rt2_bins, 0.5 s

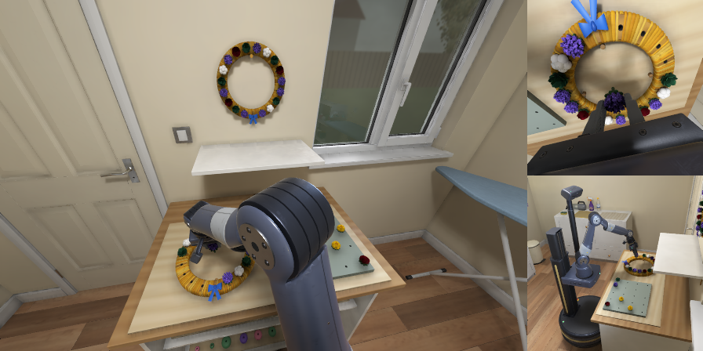R 494 247 139, 34 0 -94, -1 100 0, 35. Base. Head -10 30. Camera 30 138 691, 85 -15 -50, -17 -98 0

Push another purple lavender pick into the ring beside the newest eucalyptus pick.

0 133 215 122 128 128 128 254 128 128 128 128 128
